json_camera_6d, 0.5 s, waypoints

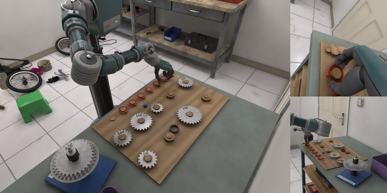R 101 -103 1048, 5 75 66, 94 -27 23, 36, tips 15 22 124, 24 74 125, 7 73 125, -10 40 61, -21 39 56. Base. Camera 653, -4 -74 -67
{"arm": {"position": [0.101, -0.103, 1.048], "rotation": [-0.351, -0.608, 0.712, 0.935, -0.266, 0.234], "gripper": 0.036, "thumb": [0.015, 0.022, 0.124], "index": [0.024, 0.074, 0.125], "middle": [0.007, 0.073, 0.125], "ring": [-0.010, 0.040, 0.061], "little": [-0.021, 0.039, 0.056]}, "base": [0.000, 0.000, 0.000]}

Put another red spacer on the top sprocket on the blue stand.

{"arm": {"position": [0.090, -0.112, 1.020], "rotation": [-0.352, -0.611, 0.709, 0.935, -0.261, 0.239], "gripper": 0.022, "thumb": [0.016, 0.034, 0.121], "index": [0.023, 0.067, 0.125], "middle": [0.006, 0.067, 0.124], "ring": [-0.010, 0.041, 0.058], "little": [-0.021, 0.041, 0.053]}, "base": [0.000, 0.000, 0.000]}
